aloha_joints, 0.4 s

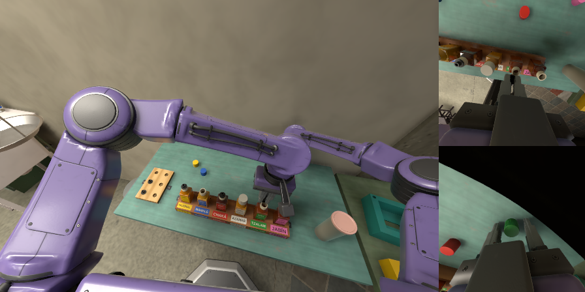R joints 102 36 55 75 -50 -79 21, 593 -258 763, 0 0 -100, 55 -83 0, 50. L joints 123 -2 76 96 -31 -88 107, 343 -116 922, 0 1 -100, -15 -99 -1, 10. Torso joints 644. Base. Head 5 46. Camera 130 6 1361, 69 6 -72, 9 -100 0
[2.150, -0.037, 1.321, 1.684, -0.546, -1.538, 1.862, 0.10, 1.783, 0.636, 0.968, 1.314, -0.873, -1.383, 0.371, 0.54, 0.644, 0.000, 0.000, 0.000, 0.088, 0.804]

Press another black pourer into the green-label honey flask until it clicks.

[2.130, -0.075, 1.310, 1.667, -0.579, -1.498, 1.862, 0.06, 1.786, 0.638, 0.968, 1.316, -0.872, -1.384, 0.372, 0.54, 0.643, 0.000, 0.000, 0.000, 0.090, 0.804]
